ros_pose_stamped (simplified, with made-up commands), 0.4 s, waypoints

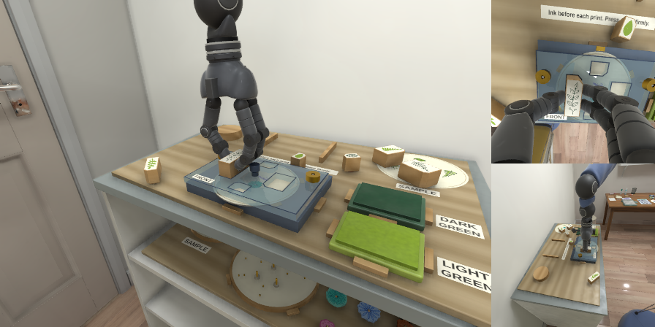R 661 -285 80, 0 -4 -100, 8 -100 4, 21, tips 0 -22 175, 15 22 178, -15 21 178. Camera 321 -587 276, 70 57 -43, 61 -79 -5
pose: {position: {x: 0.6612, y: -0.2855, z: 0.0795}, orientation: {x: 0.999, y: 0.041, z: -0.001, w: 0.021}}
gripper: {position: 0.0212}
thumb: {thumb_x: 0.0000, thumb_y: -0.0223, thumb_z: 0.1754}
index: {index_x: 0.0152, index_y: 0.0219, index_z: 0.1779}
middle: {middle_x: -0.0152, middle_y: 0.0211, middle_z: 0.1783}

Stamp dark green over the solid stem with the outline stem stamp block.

pose: {position: {x: 0.6614, y: -0.2855, z: 0.0702}, orientation: {x: 0.999, y: 0.041, z: -0.002, w: 0.020}}
gripper: {position: 0.0064}
thumb: {thumb_x: 0.0000, thumb_y: 0.0068, thumb_z: 0.1616}
index: {index_x: 0.0152, index_y: -0.0023, index_z: 0.1687}
middle: {middle_x: -0.0152, middle_y: -0.0043, middle_z: 0.1681}
